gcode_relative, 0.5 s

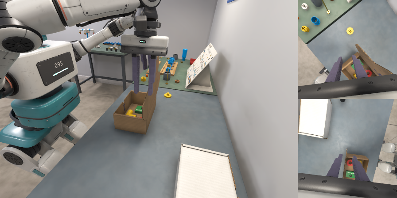R 549 -136 1039, -1 -7 -100, -99 11 0, 36. L 522 175 1010, 12 9 -99, 79 -61 4, 35. Base. Camera 615 -545 1255, -10 85 -52, 99 13 3

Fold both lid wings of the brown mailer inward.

T2 G91 G1 X50.9 Y-15.6 Z26.6 A-2.0 B3.9 C28.5 S34.8
